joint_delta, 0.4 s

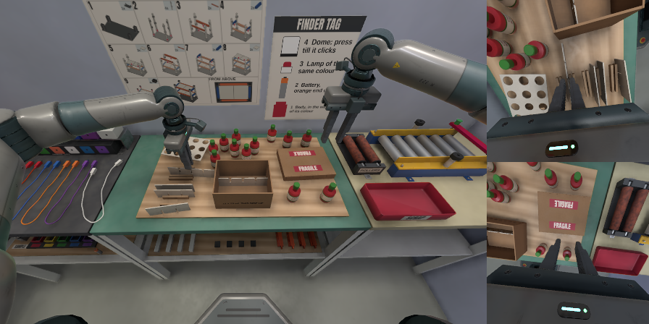R joints 92 49 -82 103 -87 99 -126, 599 -288 212, 0 0 -100, 1 -100 0, 38. L joints 84 40 -91 103 84 -86 -31, 601 206 81, 0 0 -100, -100 8 0, 12. Torso joints 688. Base. Head 0 48. Camera 135 0 612, 67 0 -74, 0 -100 0

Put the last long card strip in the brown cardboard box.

L475496492492477519504500 B500500500
